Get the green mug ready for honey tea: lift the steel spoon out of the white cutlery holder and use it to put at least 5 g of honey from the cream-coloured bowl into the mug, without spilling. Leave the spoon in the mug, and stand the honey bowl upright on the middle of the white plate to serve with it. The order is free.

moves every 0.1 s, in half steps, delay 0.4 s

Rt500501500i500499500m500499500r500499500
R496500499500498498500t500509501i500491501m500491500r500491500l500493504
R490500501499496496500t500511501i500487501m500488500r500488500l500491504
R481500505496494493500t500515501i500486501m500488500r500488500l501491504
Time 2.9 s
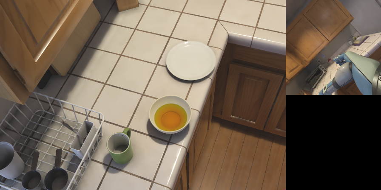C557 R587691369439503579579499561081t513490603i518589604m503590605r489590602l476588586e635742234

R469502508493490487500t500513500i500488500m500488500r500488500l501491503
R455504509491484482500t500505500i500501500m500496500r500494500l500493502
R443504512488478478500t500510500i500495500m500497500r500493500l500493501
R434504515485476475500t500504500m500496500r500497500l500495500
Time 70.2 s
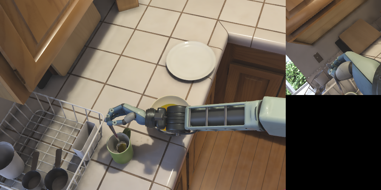C557 R446730377415505448448486584000t517540601i518550603m507547599r490562602l477563592e587688346

hold
hold
hold
hold
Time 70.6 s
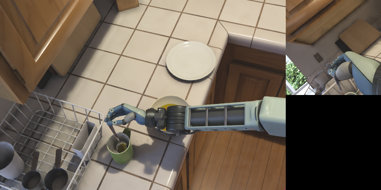C557 R446730377415505448448486584000t517540601i518550603m507547599r490562602l477563592e587688346

hold
hold
hold
hold
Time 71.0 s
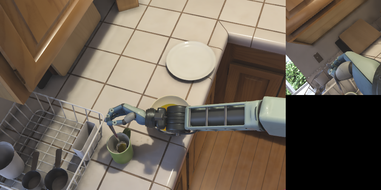C557 R446730377415505448448486584000t517540601i518550603m507547599r490562602l477563592e587688346

hold
hold
hold
hold
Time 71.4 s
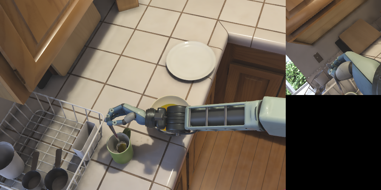C557 R446730377415505448448486584000t517540601i518550603m507547599r490562602l477563592e587688346

hold
hold
hold
hold
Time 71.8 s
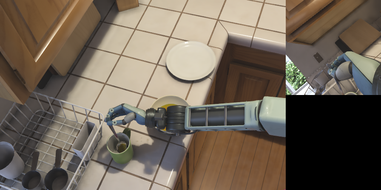C557 R446730377415505448448486584000t517540601i518550603m507547599r490562602l477563592e587688346

hold
hold
hold
hold
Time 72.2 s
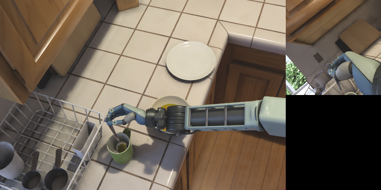C557 R446730377415505448448486584000t517540601i518550603m507547599r490562602l477563592e587688346

hold
hold
hold
hold
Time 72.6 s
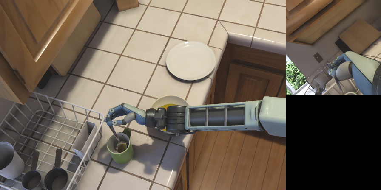C557 R446730377415505448448486584000t517540601i518550603m507547599r490562602l477563592e587688346

hold
hold
hold
hold
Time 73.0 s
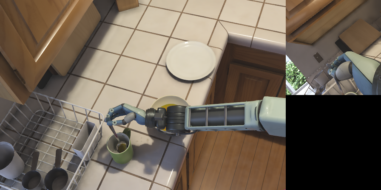C557 R446730377415505448448486584000t517540601i518550603m507547599r490562602l477563592e587688346

R502500500498500500500
R500504502
R499508502496502499500
R497510505493502498500
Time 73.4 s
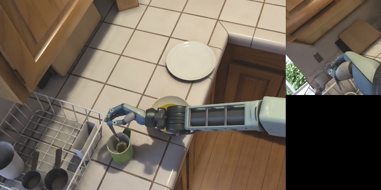C557 R446730377415505448448486584000t517540601i518550603m507547599r490562602l477563592e587688346

R497512505491502498500
R500514506491504498500
R499512504494502500500
R499508504496502499500
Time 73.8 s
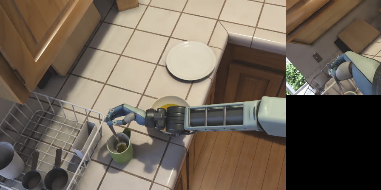C557 R446732378414504449449488585000t517540601i518550603m507547599r490562602l477563592e586688347

hold
hold
hold
hold
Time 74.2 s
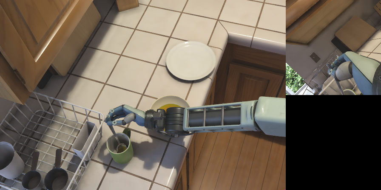C557 R445735379413502450450494586000t517540601i518550603m507547599r490562602l477563592e585689348

hold
hold
hold
Rt499513493i500494497m499494496
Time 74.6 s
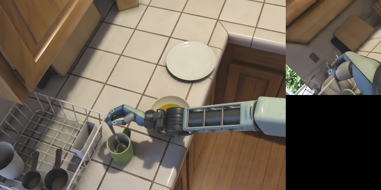C557 R445735380413502450450495587000t517540601i518550603m507547599r490562602l477563592e585689348

Rt500501500i500499500m500499500
Rt500499500i500501500m500501500r500502500l500502500
Rt500497500i500502500m500502500r500503500l500503500
Rt499497499i500504500m500504500r500505500l500505500
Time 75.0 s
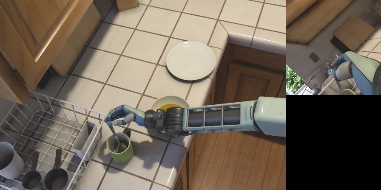C557 R445735380413502450450495587000t517540601i518550603m507547599r490562602l477563592e585689348

Rt498488501i500509501m500508502r500507500l500505500
R501500498t497483502i499512502m500509504r500503500l500503500
Rt496484503i499507502m499506504r500499500l500499500
Ri499501501m498503503r500495500l500496500
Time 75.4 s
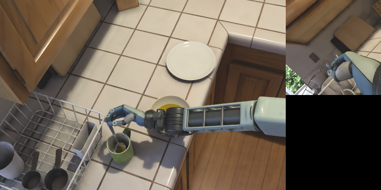C557 R445735380413502450450495587000t518538602i518552603m507549599r490564602l477565592e585689348

Rt498495501m498502502r500494500l500494500
Rm499502501
Rt499498500m498502501
hold
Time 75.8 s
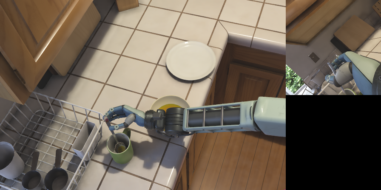C557 R445735379413502450450495587026t515522604i518563605m506558603r490567602l477568592e585689348

hold
hold
hold
hold
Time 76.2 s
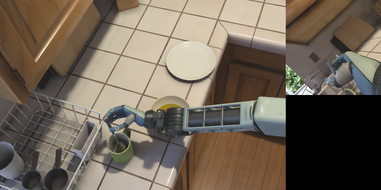C557 R445735379413502450450495587030t513518605i518561605m504560605r490562602l477563592e585689348

hold
hold
hold
hold
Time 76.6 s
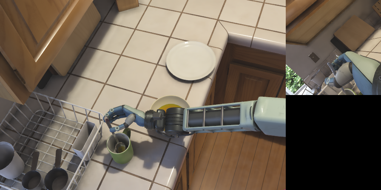C557 R445735379413502450450495587031t513518605i518561605m503561605r490562602l477563592e585689348

hold
hold
hold
hold
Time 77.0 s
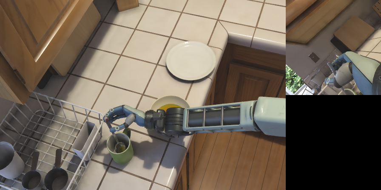C557 R445735379413502450450495587031t513518605i518561605m503561605r490562602l477563592e585689348

R507496502
R514494507
R523490511
R533488516
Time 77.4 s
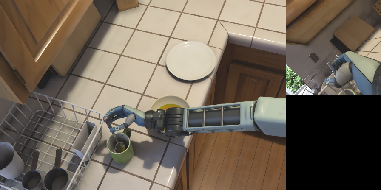C557 R445735379413502450450495587031t513518605i518561605m503561605r490562602l477563592e585689348

R540488521497502497500
R542492527494506493500
R536498528489510488500
R530504528486512485500
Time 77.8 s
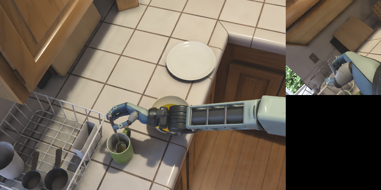C557 R449734382413502450450495587031t513518605i518561605m503561605r490562602l477563592e586688347

R527504526483516482500
R526504529480520478500
R526500529480524478500
R528496530481524480500
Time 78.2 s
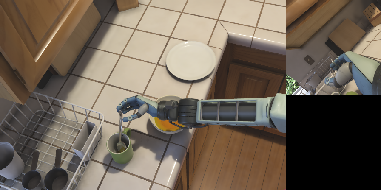C557 R457734388411505455455503589030t513518605i518560605m503561605r490562602l477563592e593687345

R530492530479526483500
R532490529482526484500
R530488521486522487500
R525490516489516490500
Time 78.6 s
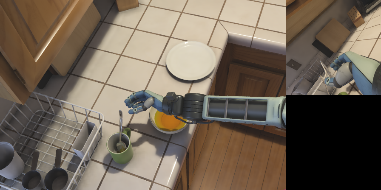C557 R462735395406513468472523593030t513518605i518560605m503561605r490562602l477563592e599685341

R522490515490516494500
R527488518488520493500
R540488519485526491500
R550490520484530487500
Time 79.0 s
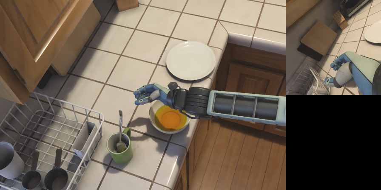C557 R469733402404521483491536593030t513518605i518560605m503561605r490562602l477563592e604685338

R554496519482530486500
R559504514482532486500e525498492
R563514511484532485500
R567522506483532484500
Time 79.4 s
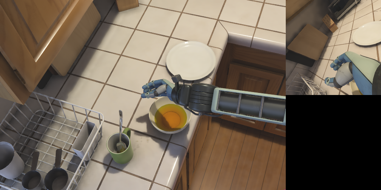C557 R476732407403526497509546589030t513518605i518560605m503561605r490562602l477563592e607684335

R573532504483532484500
R574540498483530482500
R573544494485528481500
R566544492487524483500
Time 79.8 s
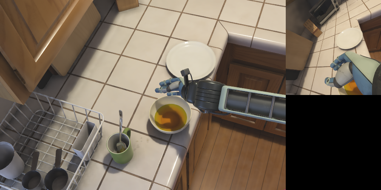C557 R489734411408537515534554577031t513518605i518560605m503561605r490562602l477563592e613684333

R552532493490518486500
R536522495494514491500
R519512495497508495500
R507504496
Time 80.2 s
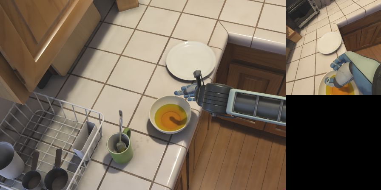C557 R506744411419551529557556560031t513518605i518560605m503561605r490562602l477563592e617684330

R501500498
hold
hold
R500504498
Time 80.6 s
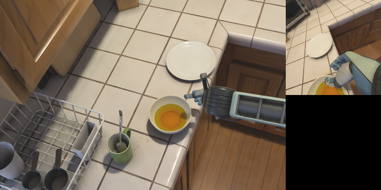C557 R513749410425557534565555552031t513518605i518560605m503561605r490562602l477563592e619684329

R497514495
R492524492
R489530490
R492532492
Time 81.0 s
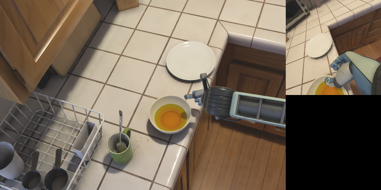C557 R513749410425557534565555552031t513518605i518560605m503561605r490562602l477563592e619684329

R492530492
R492526494
R492524494
R495516495
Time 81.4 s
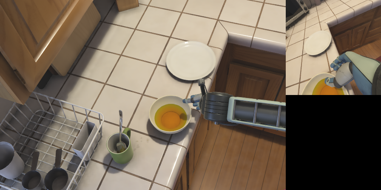C557 R511755409425557534565555552031t513518605i518560605m503561605r490562602l477563592e617684330

R497508497
hold
R500500498
hold
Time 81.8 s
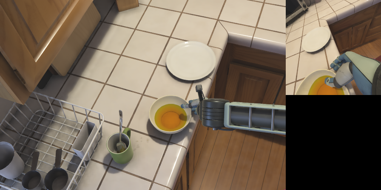C557 R509761408425557534565555552031t513518605i518560605m503561605r490562602l477563592e614684332

hold
Rt500504500i500496500m500496500r500495500l500496500
Rt500505500m500495500l500495500
Rt500505500i500496500m500495500r500494500l500495500
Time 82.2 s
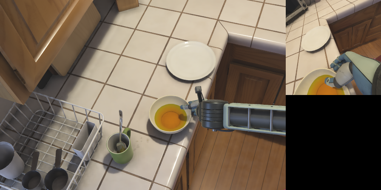C557 R509762408425557534565555552031t513518605i518560605m503561605r490562602l477563592e613684332

Rt500505500i500496500m500495500r500494500l500495500
Rt500504500i500496500m500495500r500494500l500495500
Rt500504500i500496500m500495500r500494500l500495500
Rt500504500i500495500m500499500r500494500l500495500
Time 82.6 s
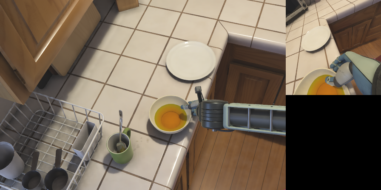C557 R509762408425557534565555552024t513521605i517557605m503557605r490558602l477559592e613684332

Rt500505500i500495500r500494500l500495500
Rt500505500i500495500r500494500l500495500
Rt500505500i500495500m500500499r500494500l500495500
Rt500505500i500494500l500495500
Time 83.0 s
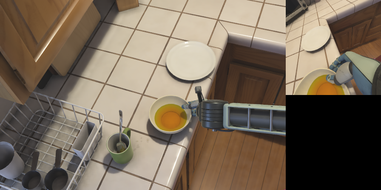C557 R509762408425557534565555552015t513526605i517553605m503553606r490551602l477553592e613684332

Rt499505500i500494500r500499499l501496500
Rt500508497i500496498m500497499l501499500
Rt502521490i499490495m500494498
Rt504532482i499484491m500491497r501497498
